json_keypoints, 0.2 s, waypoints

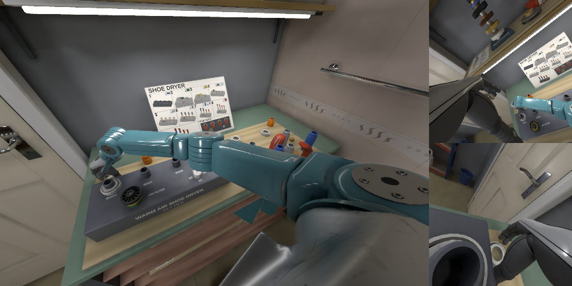R 662 16 28, 0 0 -100, 82 57 0, 73, tips 16 2 125, 21 92 126, 4 88 125. L 402 -79 548, 0 0 -100, -100 0 0, 96, tips 15 12 123, 21 -106 124, 4 -106 125. Base. Camera 142 -57 494, 57 -51 -64, -67 -74 0
{"right": {"points": [662.5, 15.5, 147.9, 624.1, -10.7, 28.0, 700.1, 42.3, 27.9], "thumb": [15.5, 2.2, 124.8], "index": [21.4, 91.7, 125.8], "middle": [3.9, 88.1, 125.4]}, "left": {"points": [402.2, -78.8, 668.0, 344.1, -78.8, 548.0, 460.1, -78.8, 547.9], "thumb": [15.2, 12.0, 123.1], "index": [21.2, -105.7, 124.2], "middle": [4.1, -106.2, 125.3]}, "base": [0.0, 0.0, 0.000]}

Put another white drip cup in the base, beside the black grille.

{"right": {"points": [662.3, 15.5, 144.9, 626.4, -9.0, 24.9, 697.6, 40.7, 24.9], "thumb": [15.5, 5.2, 124.8], "index": [21.4, 88.7, 125.8], "middle": [3.9, 83.1, 125.4]}, "left": {"points": [401.9, -79.1, 667.7, 343.8, -79.1, 547.8, 459.8, -79.1, 547.7]}}
